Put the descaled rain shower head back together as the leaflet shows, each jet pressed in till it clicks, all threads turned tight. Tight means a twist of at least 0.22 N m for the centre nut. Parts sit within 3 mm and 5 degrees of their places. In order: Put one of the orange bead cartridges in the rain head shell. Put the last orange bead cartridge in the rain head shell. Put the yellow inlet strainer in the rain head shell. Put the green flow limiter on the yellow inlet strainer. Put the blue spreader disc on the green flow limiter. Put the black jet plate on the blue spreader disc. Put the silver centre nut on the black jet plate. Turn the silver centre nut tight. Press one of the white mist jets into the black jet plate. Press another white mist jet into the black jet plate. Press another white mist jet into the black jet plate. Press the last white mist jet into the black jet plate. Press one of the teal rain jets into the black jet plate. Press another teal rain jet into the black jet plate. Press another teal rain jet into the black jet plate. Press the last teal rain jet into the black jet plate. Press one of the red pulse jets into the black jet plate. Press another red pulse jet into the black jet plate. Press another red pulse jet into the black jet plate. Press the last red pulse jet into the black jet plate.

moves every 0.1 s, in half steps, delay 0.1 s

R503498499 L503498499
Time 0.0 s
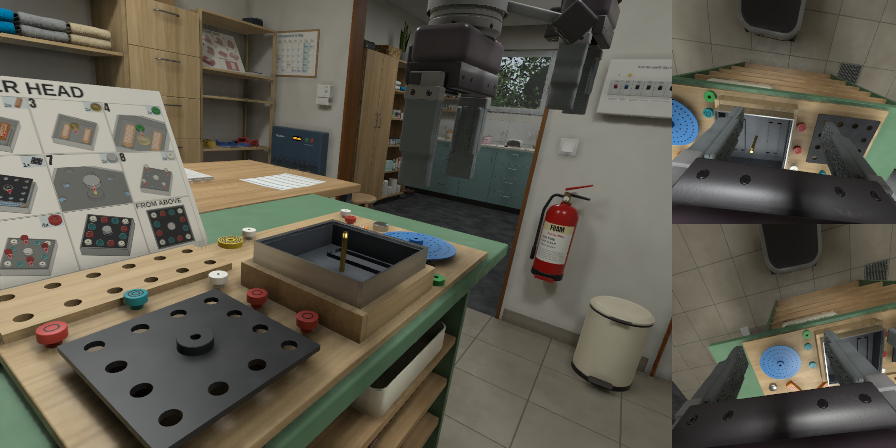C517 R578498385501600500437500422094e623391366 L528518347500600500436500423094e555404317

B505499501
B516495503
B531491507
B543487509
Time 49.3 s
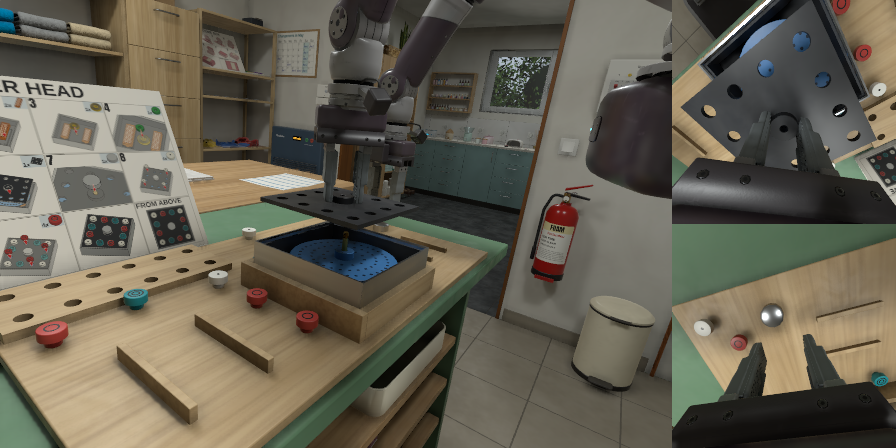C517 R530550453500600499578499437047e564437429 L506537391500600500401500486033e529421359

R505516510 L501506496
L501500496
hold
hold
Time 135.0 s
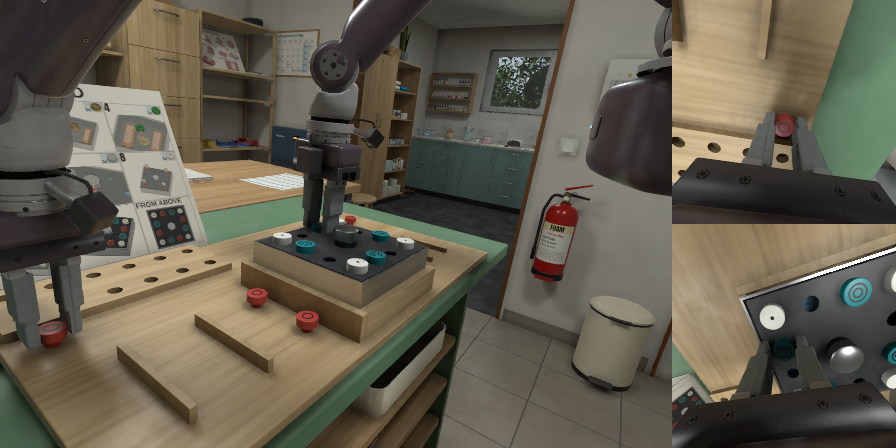C517 R499549393500600500574500433031e549442391 L436563334500600501441501419024e489462324

R503466499 L511472506
R504442512498504499507 L520448516
R516438552498518499500 L542434536
R524452595500532500500 L564432559
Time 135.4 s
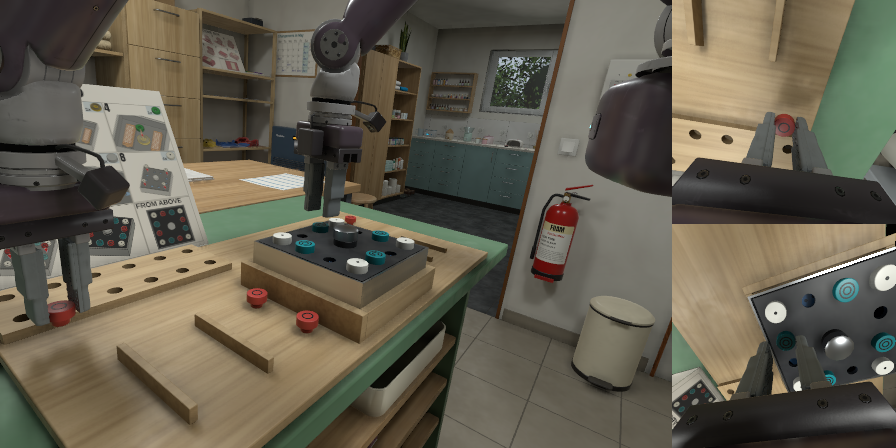C517 R499541395500600499572500431038e550438392 L438556336500600501441501419024e490455325

R528482620500540500500 L578442574
R529510627500544500500 L585458579
R529526629500546500500 L586470579
R529532629503544499500 L588474580
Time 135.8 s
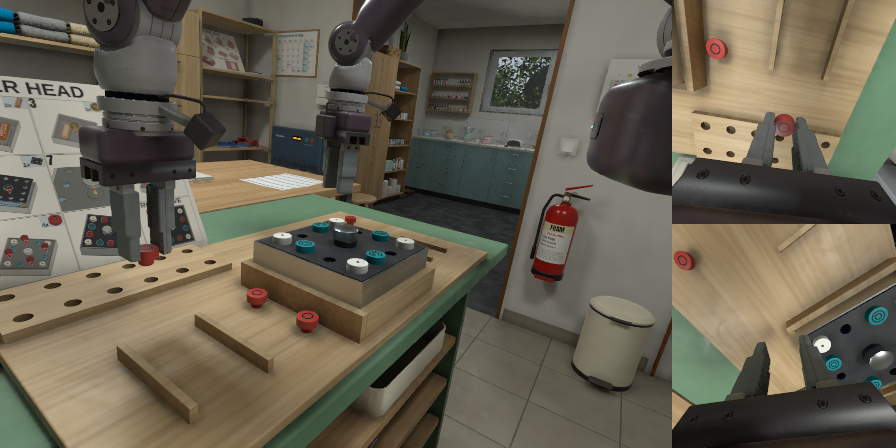C517 R505539420500600499548499412038e554434405 L455545351499600500441500419024e498438333

R529532629503544499500 L590478581
R531532628502544501500 L592480581
R531534623502544501500 L591480583
R528536614502540501500 L590482583
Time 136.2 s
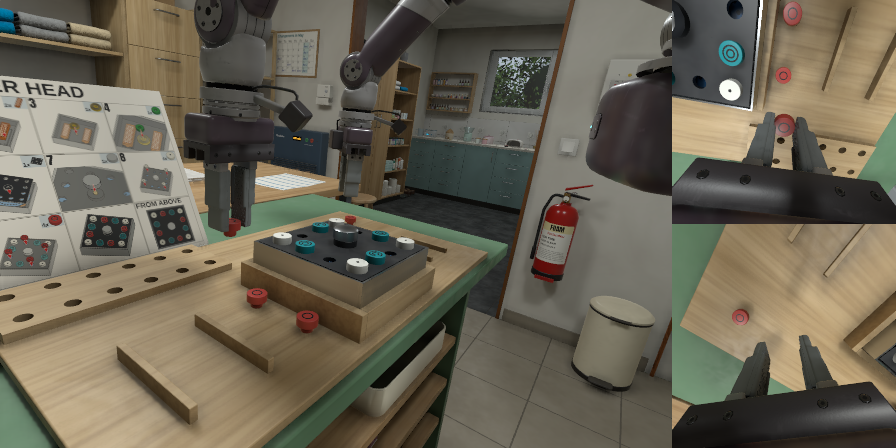C517 R511546447500600499518499402038e557441421 L473541368499600500441500419024e509429343

R519538579502528501500 L585488579
R510534544502516501500 L575498569
R505520517 L554512547
L530522523
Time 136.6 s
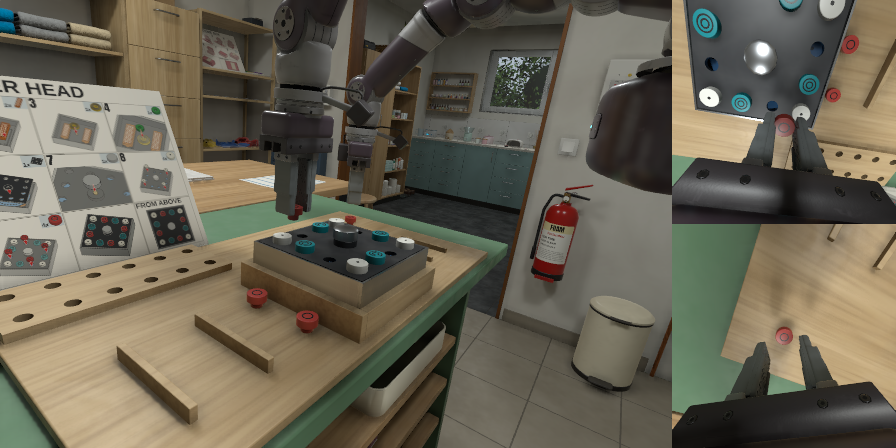C517 R514553462500600499499499400038e559451431 L490540383499600500441500419024e519426353

L514524509
L504518501
L501508498
hold
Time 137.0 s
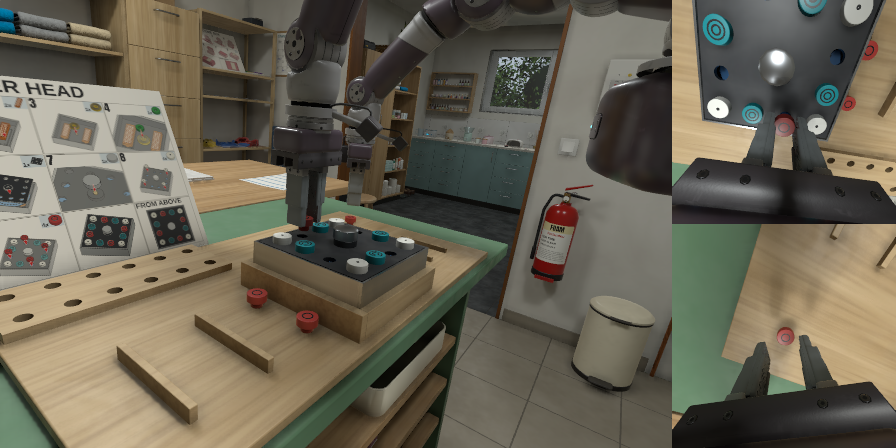C517 R514554462500600499500499400038e559452431 L493544385500600501441501419024e520429357

hold
L503498499
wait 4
R500520494 L501504498
R498542493 L501510498
